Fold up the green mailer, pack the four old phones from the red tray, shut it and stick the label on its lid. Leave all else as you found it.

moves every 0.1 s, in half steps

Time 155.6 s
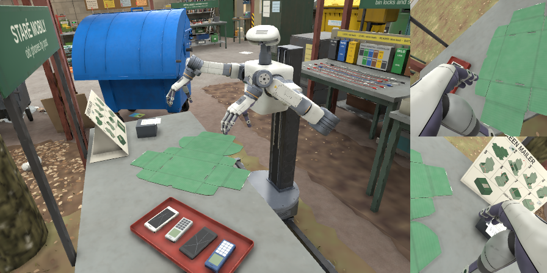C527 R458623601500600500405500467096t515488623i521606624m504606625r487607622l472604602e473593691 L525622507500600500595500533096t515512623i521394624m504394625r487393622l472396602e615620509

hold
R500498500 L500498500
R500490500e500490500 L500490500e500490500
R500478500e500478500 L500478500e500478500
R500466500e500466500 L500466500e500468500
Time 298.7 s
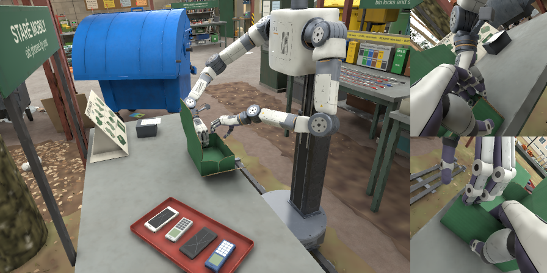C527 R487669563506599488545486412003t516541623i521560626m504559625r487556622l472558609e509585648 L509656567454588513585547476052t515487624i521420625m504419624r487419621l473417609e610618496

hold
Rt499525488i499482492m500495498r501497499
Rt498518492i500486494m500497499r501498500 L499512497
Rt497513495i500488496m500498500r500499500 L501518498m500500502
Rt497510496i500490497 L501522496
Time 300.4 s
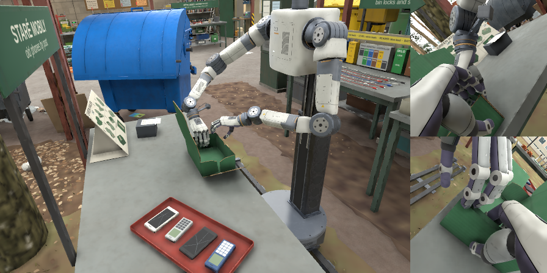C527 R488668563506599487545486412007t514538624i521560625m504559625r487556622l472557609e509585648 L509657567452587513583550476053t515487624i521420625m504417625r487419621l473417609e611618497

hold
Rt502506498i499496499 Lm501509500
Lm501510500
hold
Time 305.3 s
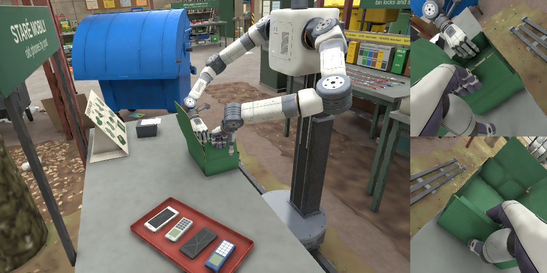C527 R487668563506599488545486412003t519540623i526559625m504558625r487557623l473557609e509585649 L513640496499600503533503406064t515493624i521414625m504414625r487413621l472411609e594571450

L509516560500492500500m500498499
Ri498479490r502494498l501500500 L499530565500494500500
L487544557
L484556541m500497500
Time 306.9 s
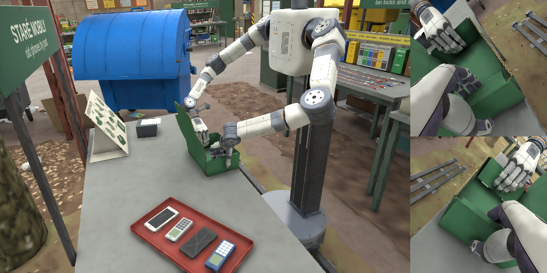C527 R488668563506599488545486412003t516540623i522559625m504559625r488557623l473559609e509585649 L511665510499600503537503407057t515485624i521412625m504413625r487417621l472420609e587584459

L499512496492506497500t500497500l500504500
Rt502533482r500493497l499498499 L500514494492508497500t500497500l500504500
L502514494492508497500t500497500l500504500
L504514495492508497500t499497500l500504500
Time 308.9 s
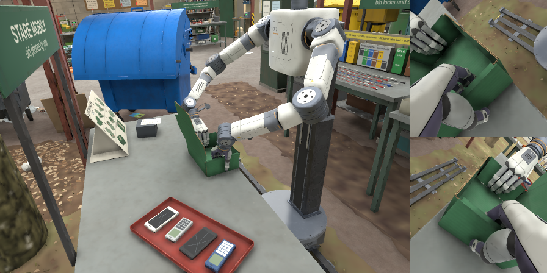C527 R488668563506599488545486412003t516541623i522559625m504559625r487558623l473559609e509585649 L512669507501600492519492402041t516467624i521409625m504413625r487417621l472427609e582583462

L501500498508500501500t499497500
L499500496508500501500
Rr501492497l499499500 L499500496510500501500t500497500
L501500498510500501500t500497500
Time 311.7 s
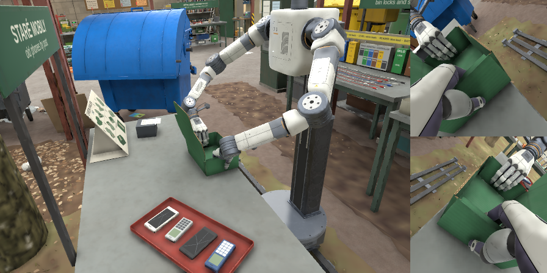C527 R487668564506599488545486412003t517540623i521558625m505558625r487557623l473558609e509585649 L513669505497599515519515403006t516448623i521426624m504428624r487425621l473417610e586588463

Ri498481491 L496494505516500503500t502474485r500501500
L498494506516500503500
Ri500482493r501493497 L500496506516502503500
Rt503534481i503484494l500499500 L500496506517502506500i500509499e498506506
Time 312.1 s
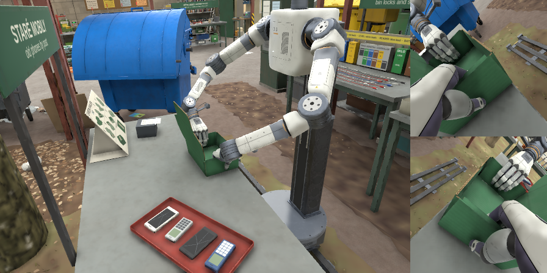C527 R487668564506599488545486412003t516540623i517558625m505558625r487557623l473558609e509585649 L513669505496597522519522404007t516450623i521427624m504429624r487426621l473417610e587590464

L498494506517502506500r500499500
Ri502483493l499499500 Lt503470483
Ri500482492
hold
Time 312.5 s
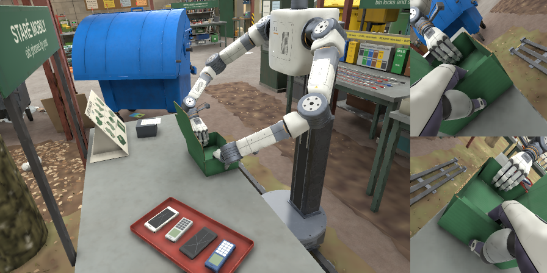C527 R487668564506599488545486412003t517540623i520559625m505558625r488557623l472558610e509584649 L513669505495597525519526405008t516451624i521427624m504429624r487425621l473417610e587590464

L500494506506502502500t502470483i500509499r500501500
Rt502534481i502483493m500493497l500498500 L499494508498502499500
L499496510490502499500
L497496509485502499500
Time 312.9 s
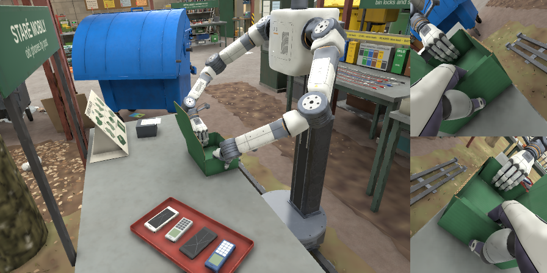C527 R487668564506599488545487412003t517540623i520558625m505558625r488557623l472557610e509585649 L513669505497598518519518404007t515449623i521426624m504428624r487426621l473417610e586589464

Ri500481492l500499500 L499496510487502500500t502470484i500513498m500506499r500504499
L497496509494502500500t502471485
Lt502472485i499514497r500504499
Lr500503500
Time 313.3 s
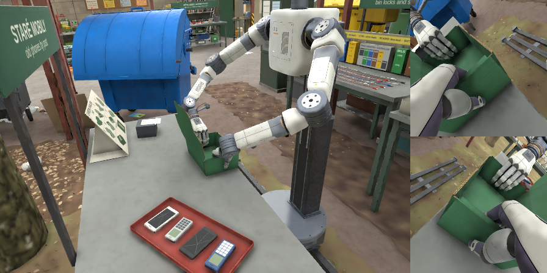C527 R487668564506599488545487412003t518540623i523558625m505558625r488556622l472557610e509585649 L513669505498599513519513403004t515448623i521428625m504430624r488430620l473417610e586587463

Rt500534481i497480491m500494497l501500499
Lr500502500
L499498508r500500501
Rt501524489i502488495m500496498r501496498l500499500
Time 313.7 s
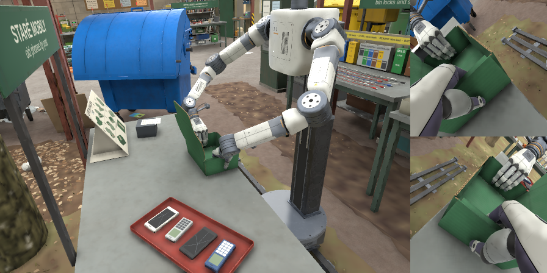C527 R487668564506599488545487412003t516540623i517558625m504558625r487556623l473558609e509585649 L513669505497599513519513403004t515448623i520428624m504430624r488432621l473417610e586587463

Rt501506498i502496499m500499500r500499500 Lr500498501
Rt501499500i502501500m500501500r500501500l500501500
Rt501497500i501504500m500504500r500504500l500503500
Rt500493500i501508500m500507500r500509500l499509500
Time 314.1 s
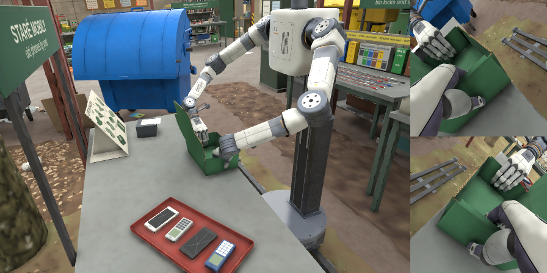C527 R487668564506599488545486412011t517534624i519561625m504560625r488559623l473560609e509585649 L513669506497599513519513403004t515448623i520428624m504430624r488430622l473417610e586587463

Rt499491499i501510500m500508500r500508499l500507500
Rt498491499i501509500m500506500r500507499l501508500 Lt502473485i500513497m500505498
Ri502507500m500504500l500505500
R500486500t499490500i501508500m500511500r500509500l500510500
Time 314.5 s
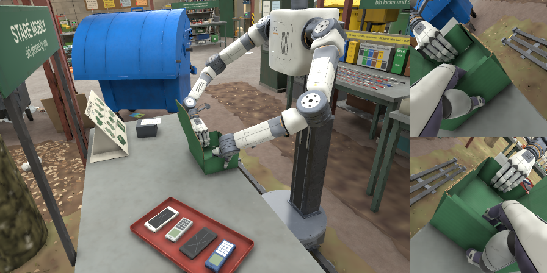C527 R488668563506599487545486412030t515525623i521571625m504568625r488567622l473568610e509585649 L512669507497599513519513403004t515447623i520427624m504429624r488430622l473417610e585587463

R500444500t500487501i500510501m500517500r500514500l500513500e483464524
R503410499500504500500t500490501i500507500m500517499r500511500l500512500e476444538 Lt503475486m501507497r500502499
R516410495500514500500i500504500m500505500r500507500
R534430488498526499500i500501500m500498500 Lr500504499
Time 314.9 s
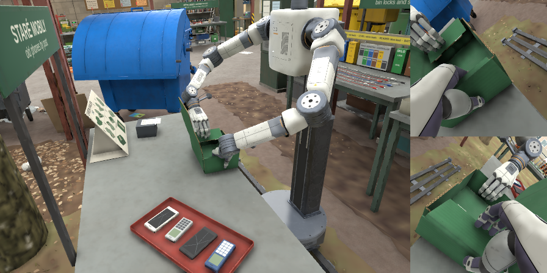C527 R489653563505599487541486410055t515513624i521580625m504585625r487580622l473582610e506576656 L512669506497599513518513403004t514447623i521428624m504429624r487429621l473417610e585587463

R546454484496534499500m500495500
R551474481496536499500m500497500 L500500500
R548486482496532499500t500502500 L496500499
R541490484498530499500t500501500 L494498498500502500500
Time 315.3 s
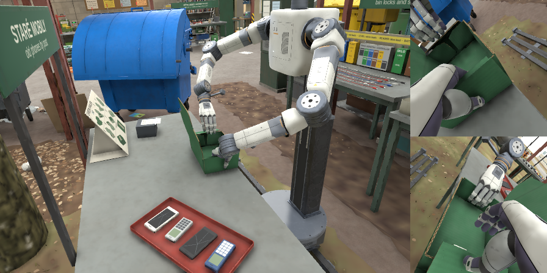C527 R499646559502599484515484403052t515513624i521581626m504580625r487581622l473582610e505569663 L512668506497599513518514403004t514447623i521428624m504429623r487430621l473417610e585587463

R541490486498528499500 L494498498
R543490485496526499500 L494498498500502500500
R544490483496526499500 L494498498500504500500
R544490481496528501500 L492498497
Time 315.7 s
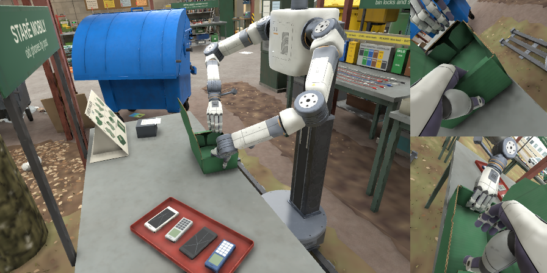C527 R509644555499598482496482402052t515513624i521581626m504580625r487581622l473582610e508572665 L511668506498599513516513402004t514447623i521428624m504429623r487430621l473417610e584587464

R549490474496534501500 L491498497502504501500
R554492465493538502500 L491500495502504501500t504476487m500508498
R556494453491538503500 L491502497
R552500446487538506500 L494502498500502500500
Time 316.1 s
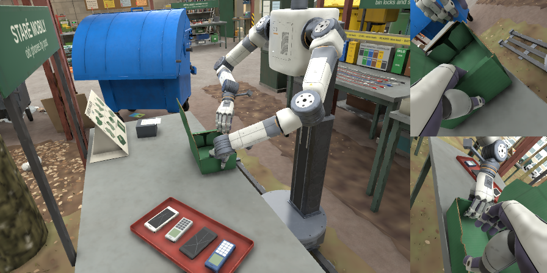C527 R520642547493597477471476407052t515513624i521581626m504580625r487581622l473582610e521592665 L509668505498599513514514402004t515447623i521428624m504429624r487430621l473417610e581588465

R547504436485536508500 L496500499
R542510426482534509500 L499500497501502503500r500501500
R535516415479532512500e596582423
R524524409478528514500e589566416
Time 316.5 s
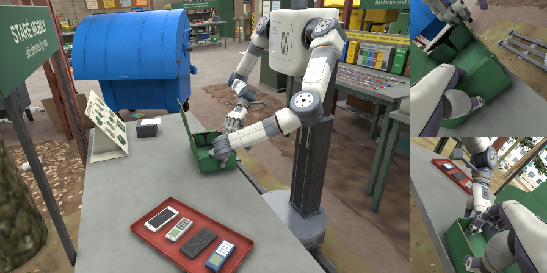C527 R527645531480592467451462422052t515513624i521581626m504580625r487581622l473582610e541612651 L509668505498599514513514402004t515447623i521428624m504429624r487430622l473417610e581588466

R502538406481518513500e571546414
R490542418489510509500e548528426
R489526456494504504500e520512458
R496508486
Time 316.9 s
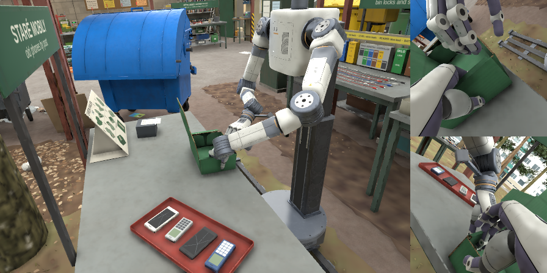C527 R526651518473589462448454429052t515513624i521581626m504580625r487581622l473582610e552619637 L509669505498599514513514402004t515447623i521428624m504429624r487430622l473417610e581588466

L501498503
hold
hold
hold
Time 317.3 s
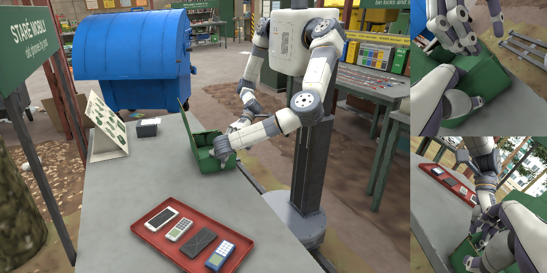C527 R526651518473588462448453428052t515513624i521581626m504580625r487581622l473582610e552619637 L509668505498599514513514402004t515447623i521428624m504429624r487430622l473417610e581588466

Lt503477488r500502499
R498502499
L501500498
Lm500508497r500503499
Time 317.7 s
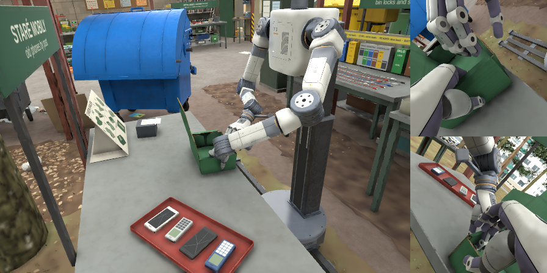C527 R526651518473588462448453428052t515513624i521581626m504580625r487581622l473582610e551619637 L509669505498599514513514402004t515447623i521428624m504429624r487430621l473417610e581588466

hold
hold
R503510492499514502500
R506520489499526502500
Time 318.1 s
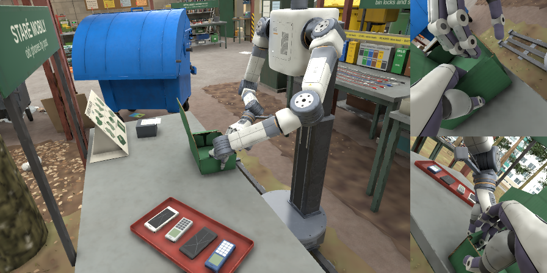C527 R526651517471588463446453430052t515513624i521581626m504580625r487581622l473582610e554620636 L509669505498599514513514402004t515447623i521428624m504429623r487431621l473417610e581588466

R507524492500520500500
R503520497
R500518500
R497516501
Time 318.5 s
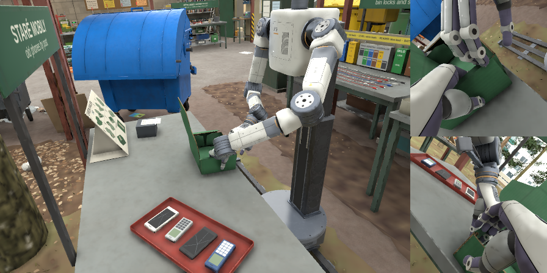C527 R527656516468588465440453435052t515513624i521581626m504581625r487581622l473582610e560622632 L509669504498599513513514402004t515448623i521428624m504430623r487431621l473417610e581588466

R499512502
hold
Rm500499501
hold
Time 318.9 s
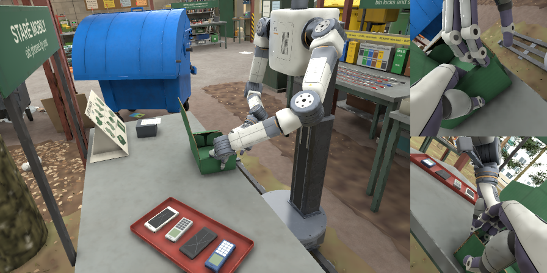C527 R527656516467588465440452436053t515513624i521581626m504582624r487581622l473582610e561622632 L509669505498599514513514402004t514448623i520428624m504430623r487431621l473417610e581588466

R497510501 Lt503480490i500510498m501507497
R497514501m500498502 Lt503486494i500506499m501505498r500502500
R497518501 Lt502490496i500503500m500503499r500501500l500499500
R499522502m500497502 Lt502492497i500502500m500502499
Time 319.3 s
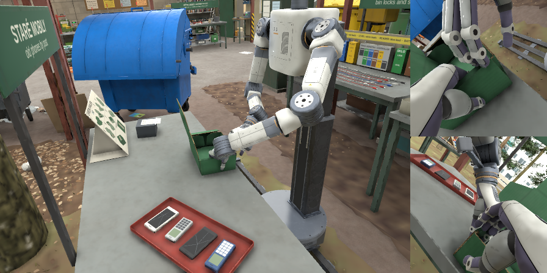C527 R527656516467587464441451436053t515513624i521581626m504582625r487581622l473582610e561622632 L509669505498599513513514402005t514449623i521428625m504430623r487431621l473416610e581588466

R499526502 Lt502493498i501500500m500501500r501500500
Rm500495501 Lt502494498l500499500
Lt502495498i500499500m500500501r500499500
Rm500493501 Li500499500m500499500
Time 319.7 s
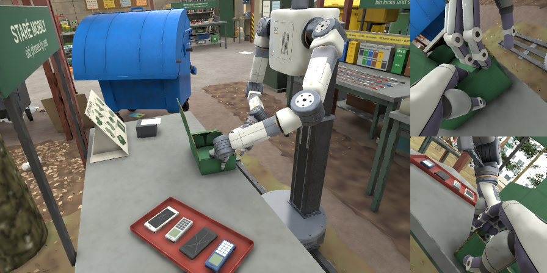C527 R527657516466587464441450436054t515513624i521581626m504583625r487581622l473582610e562622632 L509668505497599514513514402007t515450624i521427625m504429624r488430621l472415610e581588466

Lt501496498l500499500
Rm501493501 Lm500499500
R497524501m501492501 Lm500498501
Lt500497499l500499500
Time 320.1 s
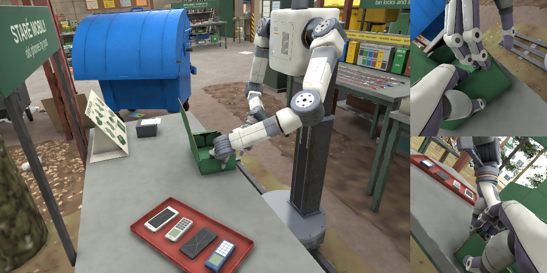C527 R527657516466586463441450437054t515513624i521581626m504583625r487581622l473582610e562622632 L509668505497599514513514402009t515450623i521426625m504427625r487430621l472414610e581588466

Rm501491501 Lt500496499
hold
Rm501490501 Lt501493498i500502500m500501500r500501500
Rm501489501 Lt503482492i499507499m500504499r500502500
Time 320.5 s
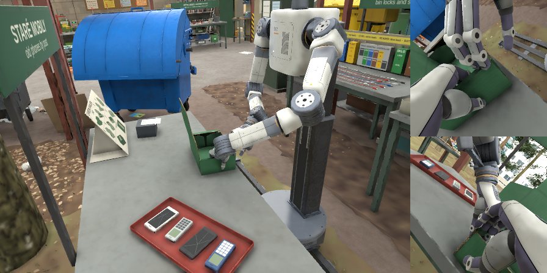C527 R527657516465586463441450437054t515513624i521581626m504583626r487581622l473582610e562622632 L509668505497599514513514402008t515450624i521427625m504427625r487430621l472413610e581588466

Lt504471485i499514497m500507498r500504499l500501500
Rm501488500 Lt505469483i499515497m500507498r500503499
R499522502 L497502501501500498500t503477489i500511498m500505499r500502500
R499506502 Lt501493497i500503499m500501500r500501500l500499500
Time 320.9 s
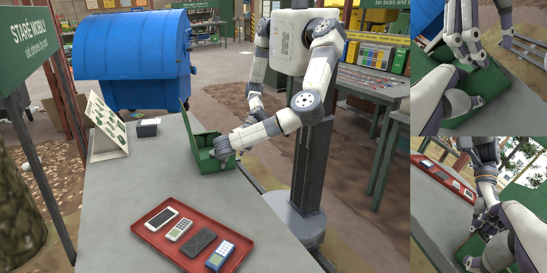C527 R526657516466587464441450437053t515513624i521581626m504582626r487581622l473582610e562622632 L509668505498599514513514402004t515447623i521428625m504429624r487430622l472414610e581588466

R499490502m501488499e483496501 Lt500502501i500499500m500499500r500499500
R500474500e481496500 Lt500504500i500497500m500496500r500497500l500497500
R500466500e485496499 Lt500504500i500496500m500496500r500496500
R500474500m499505500 Ll500501500
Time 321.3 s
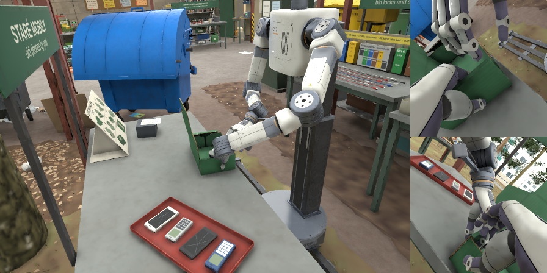C527 R526652516468588465440452436047t515513624i521581626m505571625r487581622l473582610e559621632 L509669505498599514513514402010t515450623i521424625m504425625r487427622l472411609e581588466

R502490501m499508500 L500500500i500499500m500501500r500501500l500505500
Rm499508500 Lt500515500i500502500m500504500r500505500l500507500
Rm500505500 Lt500518501i500505501m500506501r500507500
R497500501503498499500t500495500i500505500m500507500r500505500l500505500 Lt500506502i500504501m500504501l500504500
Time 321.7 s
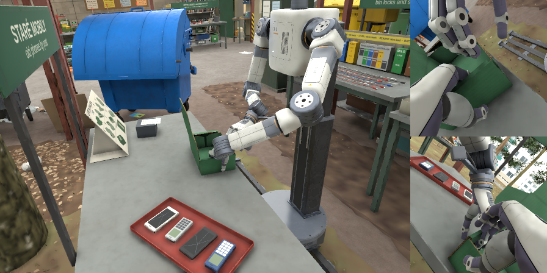C527 R527651516468588466440453435052t515513624i521581626m504580625r487581622l472582610e559621632 L509669505498599514513514402022t515465624i521426625m504429625r487431622l472418609e581588466

R489492515510490495500t500492500i500507500m500508500r500507500l500506500 Lt500500501i500504501m500504501r500502500l500504500
R477484530518480489500t500493500 Lt500497500i500506500m500505500r500499500l501504500
R473482537524474485500l500503499 Lt500494499i500507499m500506499l501504500
R475482538526472486500 Li500507499m500506499l500504500
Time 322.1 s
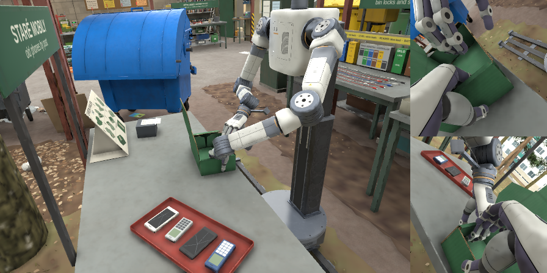C527 R523648523480595475448467421066t515506624i521588626m504587625r487588622l473588610e547617637 L509669505498599514513514402012t515460624i521433625m504435625r487431622l473423609e581588466

R476482538526472486500 Lt500496500i500506500m500506500l500504500
R476482538524472485500 Lt500497500l500504500
R473484542524472485500 L502500501500496500500t501493497i500502499m500501499r501501500l500511500
R469486549522470486500e418434529 L502500501500492500500t502480492i500508497m500503498r501503499l500512500
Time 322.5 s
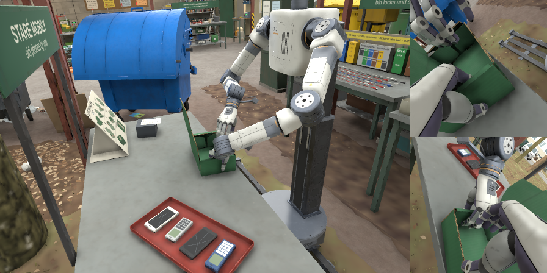C527 R518645532492599489463487408066t515506624i521588626m504587625r487588622l473586610e529607642 L509669505498599514515514402006t515458624i521436625m504437625r488431622l472432610e581588466

R464488557519468487500 L502500501500490500500t504469483i500514494m501506496r501505499
R457490566514464490500 L501498503500490500500t504469483i499517494m501509496
R449496571506462494500 L501498503500490500500m501510496r500503499l501503499
R442500578499462496500 L501498503500490500500i499518494m500511496r500503499l501504499
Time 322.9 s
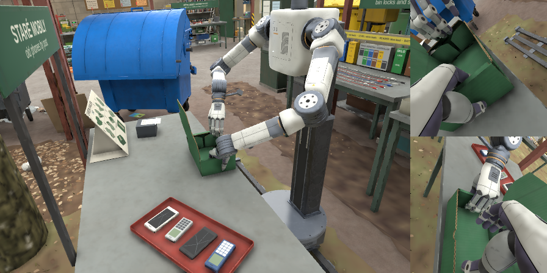C527 R508643546499600496489496401066t515506624i521588626m504587625r487588622l473586610e515592652 L509668505497599514522514403003t515454623i520436625m504437625r488436621l472437609e583588464

R438502583495464496500 L501500503500490500500
R436504582492464497500 L501502503500492500500i500519493l500501500
R436508582490464499500
R440510579486464497500
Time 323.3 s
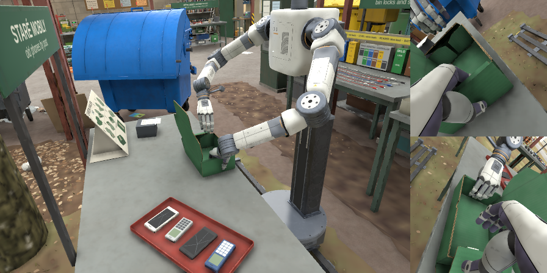C527 R496644561502600492512492401066t515506624i521588626m504587625r487588622l473586610e513581665 L509668506496599513526514404003t516455623i521436625m504437625r488437620l472438609e585588463

R452516566479468495500
R465522554471474492500
R474528546467480491500
R480528535467484491500
